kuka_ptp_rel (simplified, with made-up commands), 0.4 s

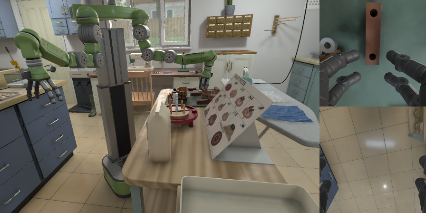R joints 48 4 83 32 107 163 25, 393 -547 217, 0 0 -100, 84 55 0, 126, tips 18 -74 147, 18 74 147, -18 74 147, -18 -74 147. L joints 41 17 55 24 52 -134 -33, 448 512 68, -11 -13 -98, -75 66 0, 36, tips 19 26 147, 18 -26 147, -18 -25 147, -18 26 147. Torso joints 816. Base. Camera 1333 -580 462, -75 55 -37, 60 80 -3

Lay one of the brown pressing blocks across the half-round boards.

L: PTP_REL {A1 -0.01, A2 -0.03, A3 -2.24, A4 0.98, A5 -1.54, A6 2.26, A7 -1.56}
L: GRIP(36.6)
